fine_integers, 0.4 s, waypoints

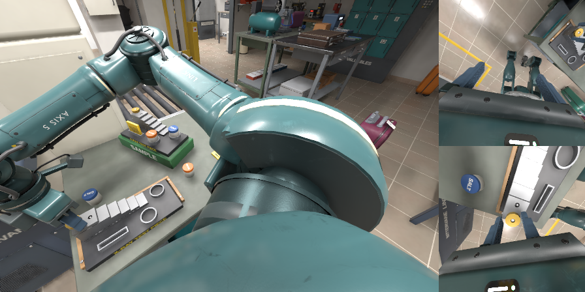R 438 -68 87, 1 -1 -100, -99 -12 -1, 39. L 307 173 296, 0 0 -100, 0 -100 0, 110. Base. Head -65 43. Camera 64 -75 470, 30 -66 -69, -91 -42 0
43751,-6800,8712,23452,-20883,158,3919,30691,17343,29624,-31408,-33,-15,11000,0,0,0,-11398,7574

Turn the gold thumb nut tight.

43710,-6768,8657,30408,-7673,159,3918,30687,17342,29604,-31406,-32,-12,11000,7,1,-2,-11392,7573
